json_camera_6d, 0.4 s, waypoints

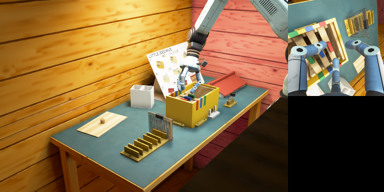R 188 -33 1359, -23 96 -13, -97 -24 -5, 48, tips 0 -32 147, 28 16 147, -28 16 147. Base. Camera 663, -3 -92 -39
{"arm": {"position": [0.188, -0.033, 1.359], "rotation": [0.082, -0.116, -0.990, -0.969, -0.240, -0.052], "gripper": 0.048, "thumb": [0.000, -0.032, 0.147], "index": [0.028, 0.016, 0.147], "middle": [-0.028, 0.016, 0.147]}, "base": [0.000, 0.000, 0.000]}

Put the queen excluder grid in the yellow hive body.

{"arm": {"position": [0.137, -0.014, 1.301], "rotation": [0.378, 0.067, -0.924, -0.926, 0.009, -0.378], "gripper": 0.048, "thumb": [0.000, -0.032, 0.147], "index": [0.028, 0.016, 0.147], "middle": [-0.028, 0.015, 0.147]}, "base": [0.000, 0.000, 0.000]}
